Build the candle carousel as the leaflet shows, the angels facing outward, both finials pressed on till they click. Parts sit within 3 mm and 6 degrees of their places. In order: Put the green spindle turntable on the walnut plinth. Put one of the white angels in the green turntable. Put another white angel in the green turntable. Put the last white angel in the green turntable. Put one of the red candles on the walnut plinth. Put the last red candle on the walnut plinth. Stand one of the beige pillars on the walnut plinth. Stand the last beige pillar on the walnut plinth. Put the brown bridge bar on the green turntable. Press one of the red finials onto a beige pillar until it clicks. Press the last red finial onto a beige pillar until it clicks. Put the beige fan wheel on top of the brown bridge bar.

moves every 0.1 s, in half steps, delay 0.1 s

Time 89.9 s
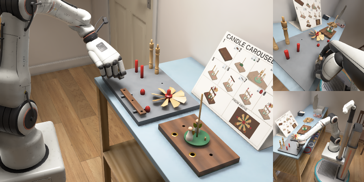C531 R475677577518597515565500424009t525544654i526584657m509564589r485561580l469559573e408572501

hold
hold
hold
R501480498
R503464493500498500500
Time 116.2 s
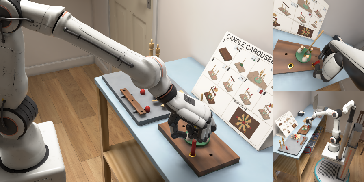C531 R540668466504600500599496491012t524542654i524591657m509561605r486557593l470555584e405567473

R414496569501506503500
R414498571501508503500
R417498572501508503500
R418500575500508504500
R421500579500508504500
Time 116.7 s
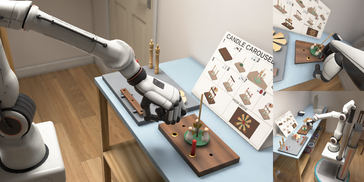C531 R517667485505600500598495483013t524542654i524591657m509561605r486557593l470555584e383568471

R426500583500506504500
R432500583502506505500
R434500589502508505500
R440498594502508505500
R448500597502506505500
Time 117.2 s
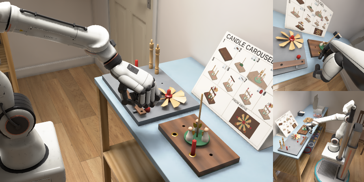C531 R498666508504600499597496475013t524542654i524591657m509561605r486557593l470555584e379570460

R458502599502506505500
R464500604502508505500
R472500606502508505500
R480500609502506505500
R489500607502506505500
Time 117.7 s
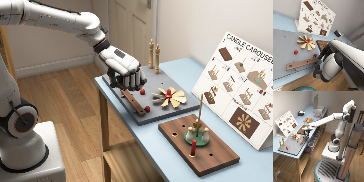C531 R488666535503600499594497467013t524542654i524591657m509561605r486557593l470555584e394567467

R497500608502506505500
R505500612503508503500
R510500610501508503500
R514498607501506503500
R516498606504506502500
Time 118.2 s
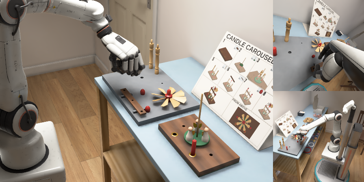C531 R488665565501600498592498460013t524542654i524591657m509561605r486557593l470555584e409569491

R521498604504508502500
R525498601502508501500
R525498597502506501500
R522498589504504502500
R520500573504504500500
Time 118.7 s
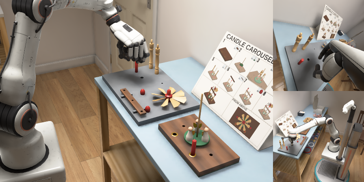C531 R494665593499600498588500453013t524542654i524591657m509561605r486557593l470555584e419580516

R516504558503504499500
R509510535
R504514515
R501510503503500499500
hold
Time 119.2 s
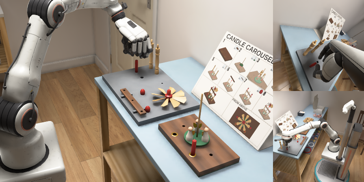C531 R497668605499600499587500451013t524542654i524591657m509561605r486557593l470555584e423586524

hold
hold
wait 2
R500496496
hold
hold
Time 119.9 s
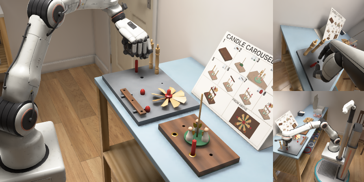C531 R497668604500600500587500451013t524542654i524591657m509561605r486557593l470555584e423586524

hold
R497510497
R496520494
R498526495
R499526497
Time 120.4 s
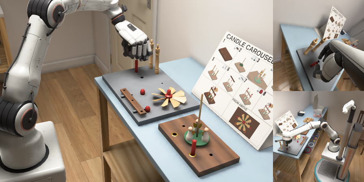C531 R497672604499600500587500451013t524542654i524591657m509561605r486557593l470555584e423586524

R499524497
R497520497
R499514497
R498508499
hold
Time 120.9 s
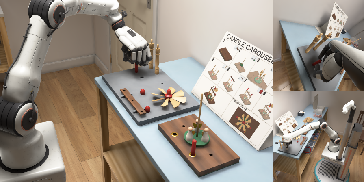C531 R497677604500600500587500451013t524542654i524591657m509561605r486557593l470555584e423587525

R499498497
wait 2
R499498497t500503500i500497500
Rt500505500i500495500
hold
Rt500503500i501495500
Ri501495500
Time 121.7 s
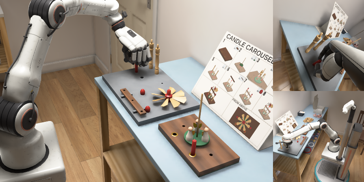C531 R497677604500600500587500451006t524547654i525587657m509561605r486557593l470555584e423587525

Rt500502500i501494499
Rt500503500i500494499
Rt500503500i500495500
Rt500500499i500499499
Rt501503498i501496497m500501498r500501498l500500498
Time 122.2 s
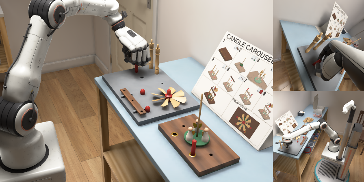C531 R497677604500600500587500451001t524549655i526581657m509561605r486557593l470555584e423587525

Rt501507497i501493496m500500495r500500496l501500496
Rt501508497r500500496
Rt501509497i501492497m500500495r500500496l501501496
Rm500500496r499500496l501501496
Rm500500496r499500496
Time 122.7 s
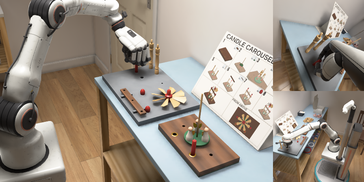C531 R497677604500600500587500451000t524550654i526580656m509562598r486557588l470556579e423587525

Rm500500496r500501496l500501497
Rm500500496r500501496l500501497
Rm500500496r500501496l500501497
R499492497m500501496r499501497l500501497
R499484497
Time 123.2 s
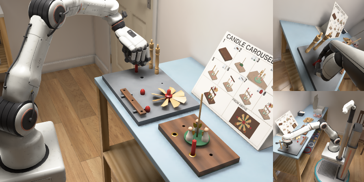C531 R497677604500600500587500451000t524550654i526580656m509562592r486558582l470558574e423587525

R499474497m500502498r500502499l500501499
R499468497
R498456499r500502499
R499450497
R499464497
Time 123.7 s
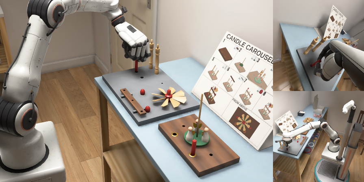C531 R497669604500600500587500451000t524550654i526580656m509564589r486560580l469559573e422585523

hold
hold
hold
hold
R500480496
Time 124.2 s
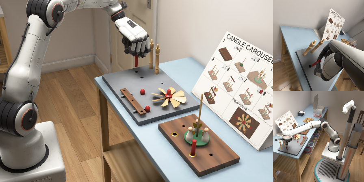C531 R497666604500600500587500451000t524550654i526580656m509564589r486560580l469559572e422585523

R502466490
R509466465500506500500
R517478437500512500500
R524490417500516500500
R526496407500518500500
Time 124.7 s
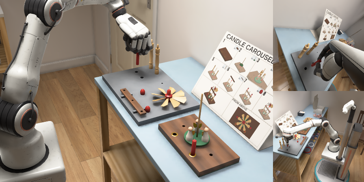C531 R500660595500600500584500446000t524550654i526580656m509564589r486560580l469559572e422581516

R527500400498518499500
R527500400498520499500
R527500400498520499500
R529500401496520498500
R528500403496520498500
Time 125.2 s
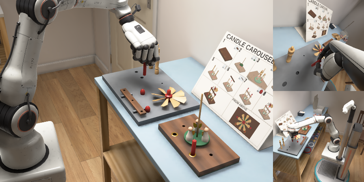C531 R507661568500600501573500432000t524550654i526580657m509564589r486560580l469559572e421575503

R526502402496520498500
R527500400498520499500
R528500403498520499500
R529500401496520500500
R528502399496520500500
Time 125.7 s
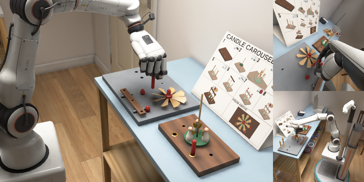C531 R515661542501600500559499419000t524550654i526580657m509564589r486560580l469559572e420572494

R527502400496520498500
R526500402496520498500
R529500401498520499500
R529502401498518499500
R529500401496520498500
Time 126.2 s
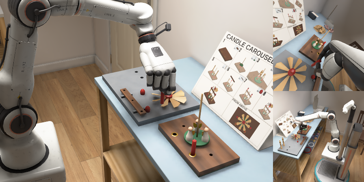C531 R524662515500600499544499410000t524550654i526580657m509564589r486560580l469559572e421571488

R528500403496520498500
R527504411496518498500
R523508418496516498500
R516520439498510499500
R511532461498506499500
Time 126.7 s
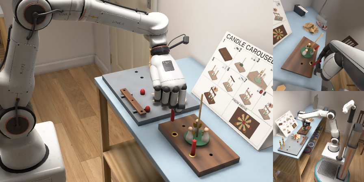C531 R531664491501600498528498404000t524550654i526580657m509564589r486560580l469559572e425571484

R506534483
R500528496
R498512499
R498502499
hold
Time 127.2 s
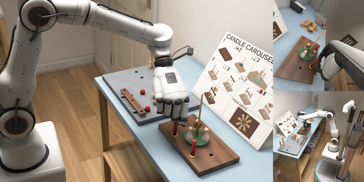C531 R532670488501600497527497404000t524550654i526580657m509564589r486560580l469559572e427572485

hold
hold
hold
R498500499
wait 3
R498502499
R496504498
R496506498
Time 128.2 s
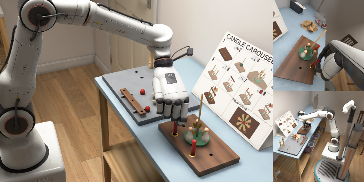C531 R532671488501600497527497404000t524550654i526580657m509564589r486560580l469559572e427572485

R498504499
R499506497
R499506497
R498508499i502491496r499501499
R498508499
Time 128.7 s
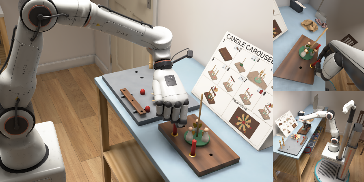C531 R532673488501600497527497404000t524550654i526580657m509564589r486560580l469559572e428572485

hold
hold
hold
R500502500
R500508500
R498510499
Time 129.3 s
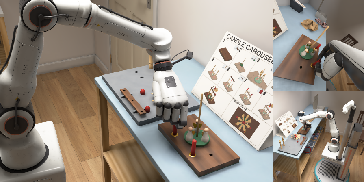C531 R532675488501600497527497404000t524550654i526580657m509564589r485561579l469559572e428573485

R498510499
R498510499
R498510499
hold
hold
